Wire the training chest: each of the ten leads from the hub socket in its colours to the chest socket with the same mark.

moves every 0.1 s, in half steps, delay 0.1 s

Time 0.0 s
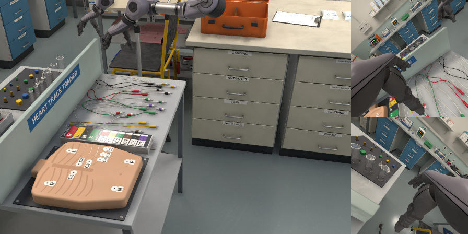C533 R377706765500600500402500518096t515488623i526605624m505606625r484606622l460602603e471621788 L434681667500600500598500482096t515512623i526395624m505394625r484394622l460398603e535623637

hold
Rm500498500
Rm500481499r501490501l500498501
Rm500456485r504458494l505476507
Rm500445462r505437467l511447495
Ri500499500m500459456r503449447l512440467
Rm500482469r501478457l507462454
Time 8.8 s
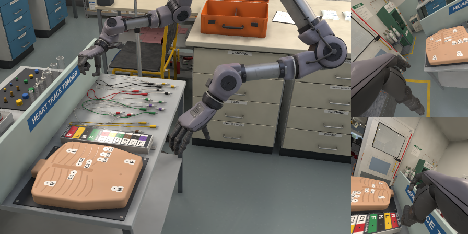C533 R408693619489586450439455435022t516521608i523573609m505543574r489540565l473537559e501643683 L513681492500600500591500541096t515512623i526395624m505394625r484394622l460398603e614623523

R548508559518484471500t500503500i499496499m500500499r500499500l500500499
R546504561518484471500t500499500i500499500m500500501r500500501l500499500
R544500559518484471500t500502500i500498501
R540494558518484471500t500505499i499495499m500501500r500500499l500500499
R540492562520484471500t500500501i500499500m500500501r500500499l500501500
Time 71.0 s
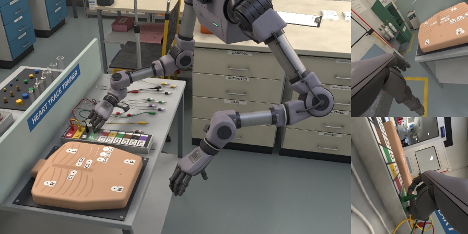C533 R410747594440571464509461408000t508540606i522556611m505545562r488544555l472540550e505689660 L513723492500600500591500541096t515512623i526395624m505394625r484394622l460398603e614665523

R500500502t506504497i499491494m500499502r500499502l500499502
Rt505497500i500501497m500499506r500499505l500499504
Rt504492502i501508499m500499509r500498507l501498507
Rt504491502i501509499r500499506
Rt504493501i501507500m500501509r500499507l500499504
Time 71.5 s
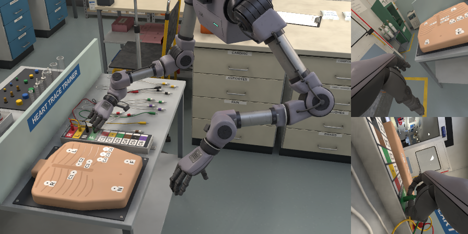C533 R410746594440571464509462408002t512535608i522559610m505544567r488542560l472539554e505689660 L513723492500600500591500541096t515512623i526395624m505394625r484394622l460398603e614665523

Rt502497500i500503500m500500509r500498507l500499503
Ri500500501r500498506
Ri500499500m500501506
R502498496504500502500m500501504r500500499
R508494497508500503500r500500497
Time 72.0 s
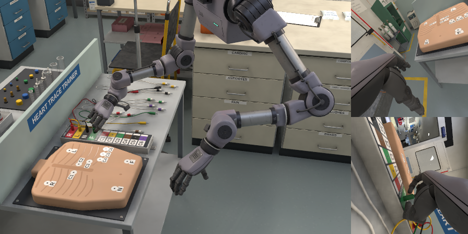C533 R411746595440571464510462408011t515528609i522565610m505543575r489539569l473538559e505689660 L513724492500600500591500541096t515512623i526395624m505394625r484394622l460398603e614665523

R516484499516500505500
R524476506524500506500i500501500m500501499r500500498
R529472518528500498500m500500497
R530474530525500486500m500500496
R521478539520500475500
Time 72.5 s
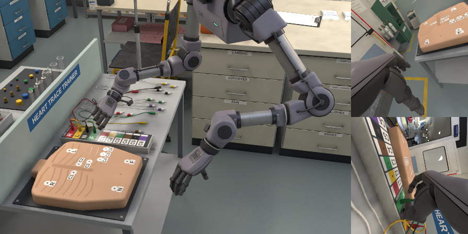C533 R416742596438575475511477403011t515528609i523565610m505544577r489540566l473538559e515690656 L513723492500600500591500541096t515512623i526395624m505394625r484394622l460398603e614665523

R515484543516502465500
R513492543511502461500
R513498543509502461500
R515500543509502461500
R513504541511500461500
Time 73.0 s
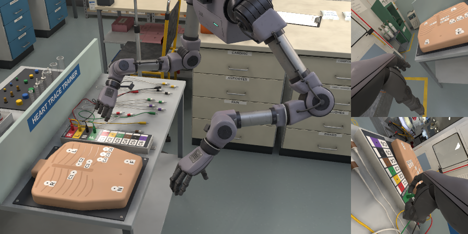C533 R421739608463592487505488401011t515528609i523565610m505544574r489540566l473538559e512690661 L513723492500600500591500541096t515512623i526395624m505394625r484394622l460398603e614665523

R513506543511500461500
R513504543510502463500
R515506543511502461500
R515508541511502461500
R513510541509502461500
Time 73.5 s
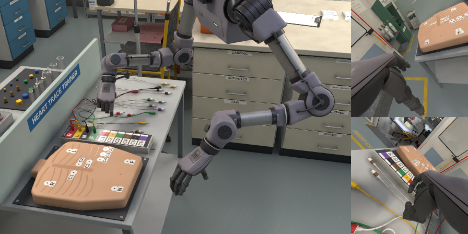C533 R427740620497600497501497400011t515528609i523565610m505544574r489540566l473538559e502688668 L513724492500600500591500541096t515512623i526395624m505394625r484394622l460398603e614665523

R513514543509500461500
R515524543511500461500
R515534541512502463500
R512538537510502467500
R510536533508500471500
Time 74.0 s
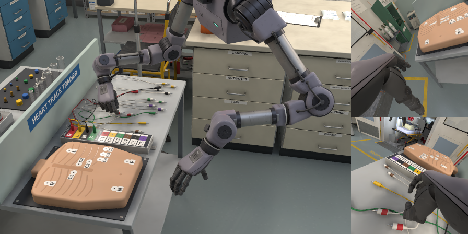C533 R432746631531595506500506400011t515528609i523565610m505544574r489540566l473538559e490685671 L513723492500600500591500541096t515512623i526395624m505394625r484394622l460398603e614665523

R508526524505500480500
R505516514503500488500
R505508508502500494500
hold
hold
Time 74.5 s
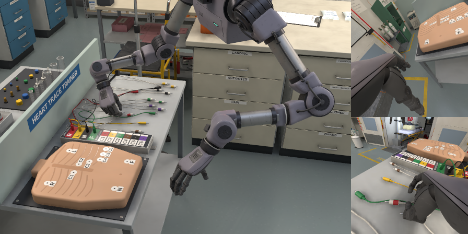C533 R434751637547588509501510401011t515528609i523565610m505544574r489540566l473538559e483683669 L513723492500600500591500541096t515512623i526395624m505394625r484394622l460398603e614665523

hold
R508504501500498500500
R516508505500494500500
R531516510500490500500
R537524512500488502500
R531528508500490502500
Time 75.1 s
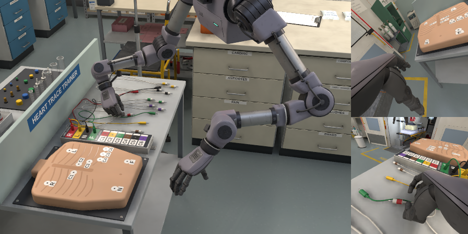C533 R437753638547588511505510401011t515528609i523565610m505544574r489540566l473538559e486683669 L513723492500600500591500541096t515512623i526395624m505394625r484394622l460398603e614665523

R514526503500494500500
R504524502
R500518500
R500510500
hold
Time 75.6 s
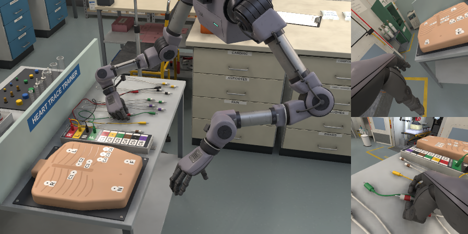C533 R442759639546588514510510401011t516528608i523565609m505544574r489540566l473538559e487684668 L513723492500600500591500541096t515512623i526395624m505394625r484394622l460398603e614665523

Rt499503500i500497501
Rt499504500i499496501
hold
Ri499496501
Rt499502501i499496501
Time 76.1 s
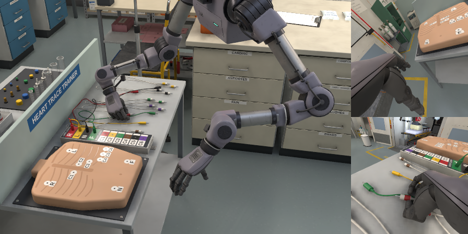C533 R441759639546588513510510401007t516531608i522562609m505544574r489540566l473538559e487684668 L513724492500600500591500541096t515512623i526395624m505394625r484394622l460398603e614665523

Ri499496501
Rt499503500i499496500
Rt499498500i499495500
hold
Ri499495500
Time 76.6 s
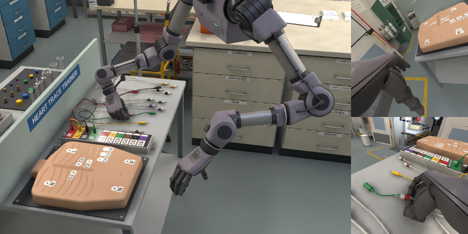C533 R441759639545588513510510401003t516532608i522557610m505544574r489540566l473538559e487684668 L513723492500600500591500541096t515512623i526395624m505394625r484394622l460398603e614665523

Ri500495500
hold
Rt500502501i500499500
Rt500506499i500497498m500500499
Rt501509498i500494496m500500497r500500497l500500498
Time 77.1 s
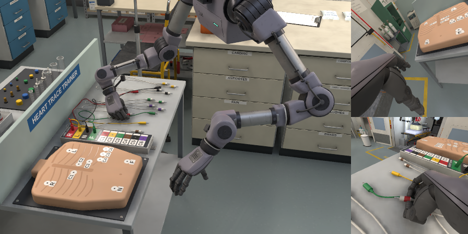C533 R441759639546588513510510401004t516530608i521554610m505544574r489540566l473538559e487684668 L513723492500600500591500541096t515512623i526395624m505394625r484394622l460398603e614665523

Rt501510497i499491495
Rm500500497r500500497l500500497
Rm500500497r500500497
Rm500500497l500500498
Rm500500497r500500497l500500498
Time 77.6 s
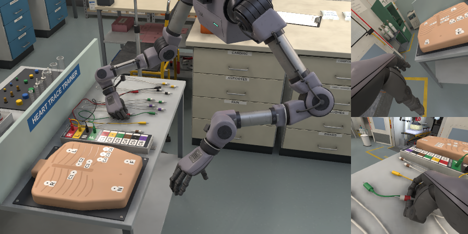C533 R441759639545588513510510401002t516532607i522554609m505544570r489540562l473538556e487684668 L513723492500600500591500541096t515512623i526395624m505394625r484394622l460398603e614665523

hold
Rm500500497r500501497l500501498
hold
Rm500500497r500501498l500501498
R504500504t501512495i499488493m500500497r500501499l500501498
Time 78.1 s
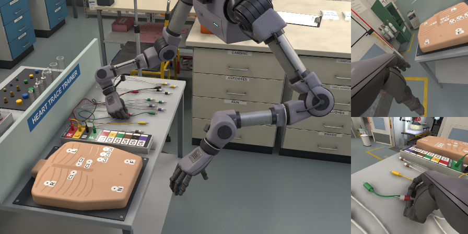C533 R441759639545588513510510401002t516532607i522554609m505544566r488541558l473539553e487684668 L513723492500600500591500541096t515512623i526395624m505394625r484394622l460398603e614665523

R504490504t501513495m500501498r500501499
R502470498500500502500t502514495i499487492r500501499l500501499
R495446488499500508500t502510497i499490495m500501499r500501499l500501499
R490432477493500516500t502506498i499493496r500501499
R486428465488500525500t502508497i499491495
